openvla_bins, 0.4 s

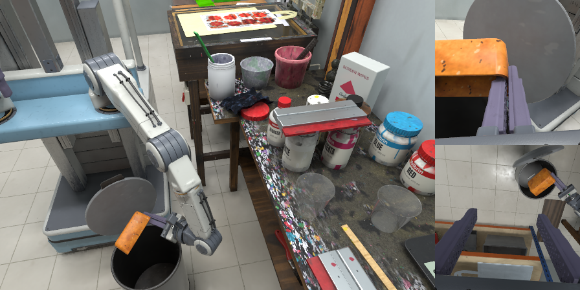R -463 -101 538, 2 74 67, 98 -14 12, 80. L -236 238 915, -86 -16 48, 39 -82 42, 2. Camera 1285, -2 -74 -67

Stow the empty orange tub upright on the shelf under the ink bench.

128 128 128 128 128 128 255 158 139 136 102 150 79 0
